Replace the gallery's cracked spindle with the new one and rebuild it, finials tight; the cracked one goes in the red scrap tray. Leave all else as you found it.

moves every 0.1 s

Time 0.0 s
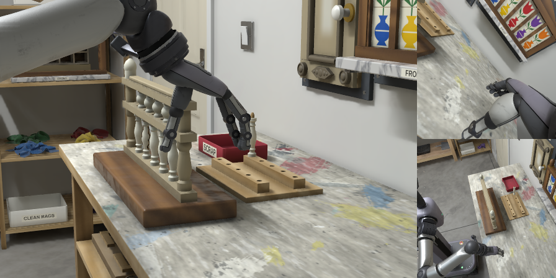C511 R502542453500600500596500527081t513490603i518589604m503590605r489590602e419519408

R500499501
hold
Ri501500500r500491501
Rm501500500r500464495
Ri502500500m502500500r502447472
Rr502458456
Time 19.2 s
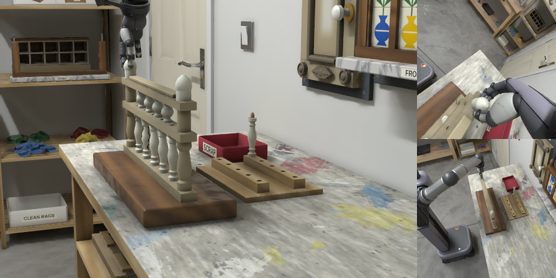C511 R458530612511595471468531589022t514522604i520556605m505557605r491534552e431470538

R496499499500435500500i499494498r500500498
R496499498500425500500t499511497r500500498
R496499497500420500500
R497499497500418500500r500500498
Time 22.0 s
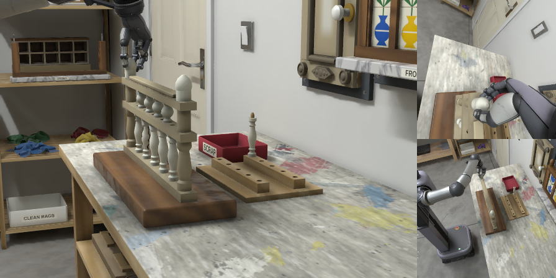C511 R458530612486595473545531584022t513522604i520556605m505557605r491536547e439486531

hold
R500499500500502500500t500511497i499494499m500494498
R500499500500505500500t500504499i500498499m500498499
R500499500500515500500t500499500i500501500m500501500
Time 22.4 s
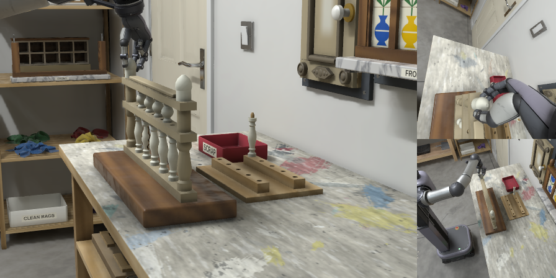C511 R458530612485595473547531583023t513521604i520557605m505558605r491536547e439486531

R500499499499527500500t500498500i500502500m500502500
R501499499499545500500t500497500i500503500m500503500
R501499498500560500500t500496500i500504500m500504500
R500499498500571500500t500496500i500505500m500504500r500499504
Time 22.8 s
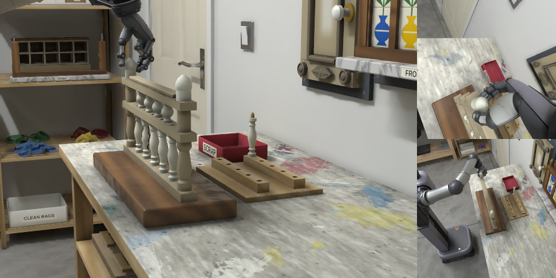C511 R458530612473595483580532551031t512518604i520561605m505562605r491536547e438482532

R500499497500575499500r500498505
R500499497500577499500t500498500r500498506
R499499497500578499500r500499504e492492525
R499499497500578499500r500500503
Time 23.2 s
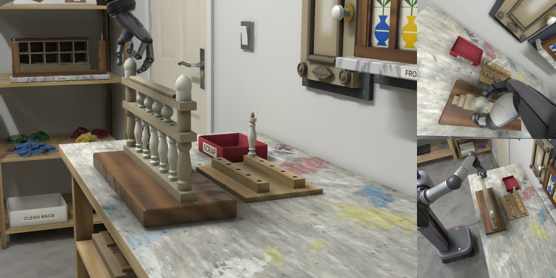C511 R458530611469595508591532475036t512515604i520564605m505563605r492534554e435477538

R498499497500578499500
R497499497500578499500
R496499498499578499500r500500501
R495500498499578500500
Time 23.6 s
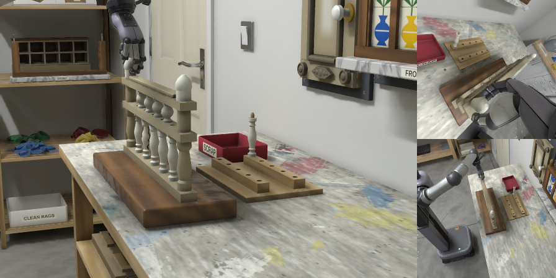C511 R458530611486595528542532415036t512515604i520564605m505563605r492534555e433477546

R495500499499578500500e492501523
R495500500500578500500e493501519
R495498501500578499500
R495498502500577500500
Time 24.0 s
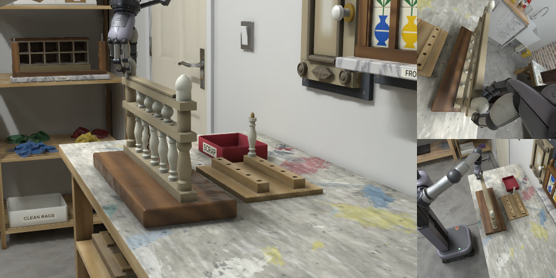C511 R458530611512595529463532413036t512515604i520564605m505563605r492534556e431478552

R496499502499577500500
R497500503499577500500
R497499503499578500500
R498499503500578500500
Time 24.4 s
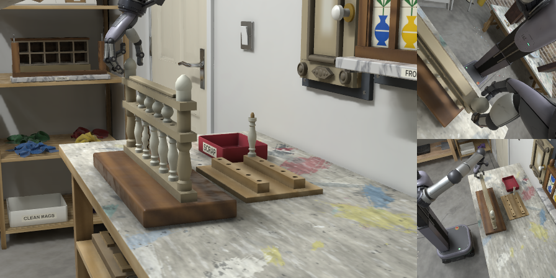C511 R458530612530595510410532469036t512515604i520564605m505563605r492534556e431479553

R498499503500578500500
R499499503500578501500
R500499503500578501500
R500499503500578501500e501485473
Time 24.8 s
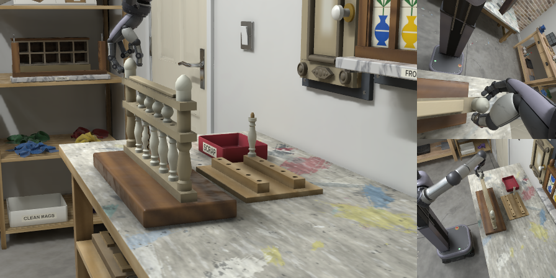C511 R458530612528595484418532547036t512515604i520564605m505563605r492534556e433477546

R501499503500578500500
R501499503501578500500
R501499502501574500500
R501499501501554500500
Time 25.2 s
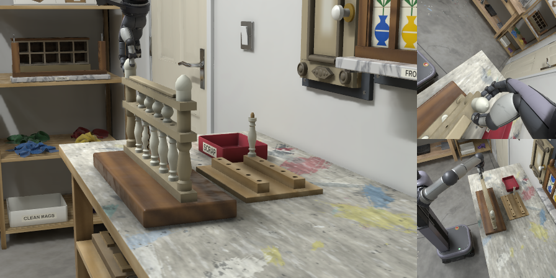C511 R458530612507595469479532592036t512515604i520564605m505563605r492534556e431469539

R500499501501532501500
hold
hold
hold
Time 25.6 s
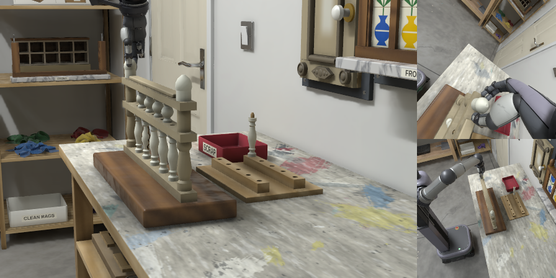C511 R458530612501595469497531595036t512515604i520564605m505563605r492534556e429466538

R499499500
Rt500504500i500496500m500496500
R499499500500499499500i500495500
Rt500504500i500495500m500496500
R499499501500498499500t500504500i500495500m500496500
